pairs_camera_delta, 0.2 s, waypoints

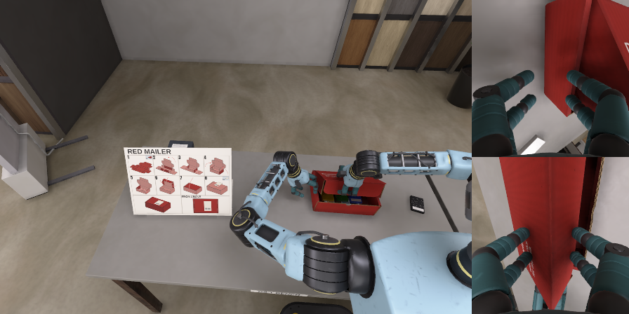R 431 105 1014, 5 38 92, -9 92 -38, 51, tips 19 -33 131, 19 34 131, -19 35 131, -19 -33 131. L 304 138 1085, 55 58 60, 83 -33 -44, 40, tips 19 28 131, 19 -28 131, -19 -28 131, -19 29 131. Base. Camera 986, -1 -66 -75

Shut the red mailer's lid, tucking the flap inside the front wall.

R: position x=-1 y=+24 z=+10 rotation rx=+10.9 ry=+0.2 rz=-1.0 grip=-2 thumb thumb_x=+0 thumb_y=+0 thumb_z=+0 index index_x=+0 index_y=-3 index_z=+0 middle middle_x=+0 middle_y=-4 middle_z=+0 ring ring_x=+0 ring_y=+0 ring_z=+0 | L: position x=+0 y=+4 z=+3 rotation rx=+0.4 ry=-0.6 rz=+0.4 thumb thumb_x=+0 thumb_y=+0 thumb_z=+0 index index_x=+0 index_y=+0 index_z=+0 middle middle_x=+0 middle_y=+0 middle_z=+0 ring ring_x=+0 ring_y=-6 ring_z=+0 | base forward=+0 left=+0 turn_left=+0.0
